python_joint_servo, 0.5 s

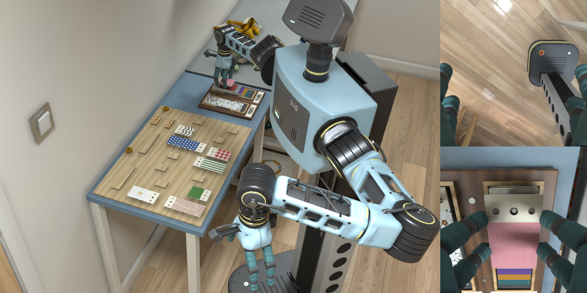R joints -36 37 74 61 45 -87 57, 24 -722 57, 1 -1 -100, -66 -76 0, 45, tips 19 -30 130, 19 31 131, -19 31 131, -19 -31 131. L joints 151 79 -131 113 107 -105 122, 384 369 397, 0 0 -100, 0 -100 0, 112, tips 19 66 131, 19 -66 131, -19 -66 131, -19 66 131. Torso joints 790. Base. Camera 676 936 1288, -27 -69 -67, -94 35 2
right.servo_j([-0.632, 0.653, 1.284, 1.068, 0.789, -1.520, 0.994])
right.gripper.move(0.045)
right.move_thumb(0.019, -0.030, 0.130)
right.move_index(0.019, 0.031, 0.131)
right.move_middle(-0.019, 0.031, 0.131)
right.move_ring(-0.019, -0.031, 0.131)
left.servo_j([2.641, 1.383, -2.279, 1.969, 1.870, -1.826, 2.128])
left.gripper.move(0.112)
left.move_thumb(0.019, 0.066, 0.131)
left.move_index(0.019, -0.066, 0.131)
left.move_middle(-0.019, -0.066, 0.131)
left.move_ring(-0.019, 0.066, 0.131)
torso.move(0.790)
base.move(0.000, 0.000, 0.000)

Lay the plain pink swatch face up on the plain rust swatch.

right.servo_j([-0.612, 0.657, 1.262, 1.027, 0.782, -1.486, 0.982])
right.gripper.move(0.030)
right.move_thumb(0.019, -0.018, 0.128)
right.move_index(0.019, 0.010, 0.126)
right.move_middle(-0.019, 0.011, 0.126)
right.move_ring(-0.019, -0.011, 0.126)
